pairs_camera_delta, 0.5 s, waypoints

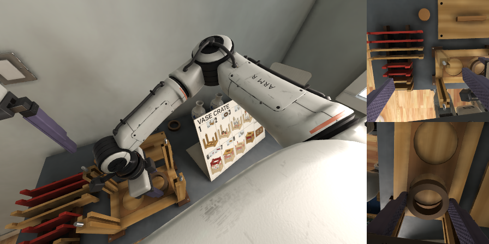R -102 225 461, 19 61 77, -40 -67 63, 77. L -322 82 263, 0 68 73, 87 -37 34, 128. Base. Head -30 47. Camera 578, 0 -68 -73

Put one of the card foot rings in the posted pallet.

R: position x=+0 y=+11 z=+12 rotation rx=+0.0 ry=+0.2 rz=+0.0 grip=-5 | L: position x=+0 y=+0 z=+0 | base forward=+0 left=+0 turn_left=+0.0
